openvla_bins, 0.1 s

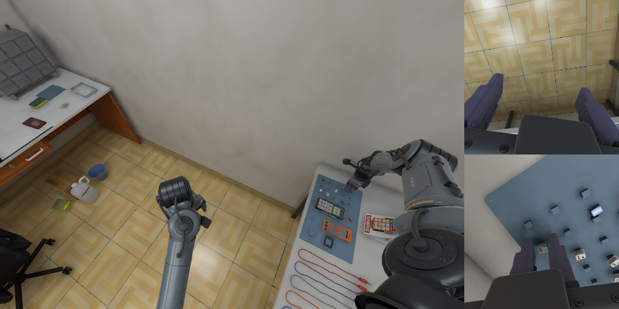R 590 169 980, 0 58 81, -73 55 -40, 20. L -141 215 651, 0 58 82, 74 -55 39, 94. Base. Camera 1730, 0 -58 -82

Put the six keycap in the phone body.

128 129 129 128 128 128 55 128 128 128 128 128 128 255 128 128 128
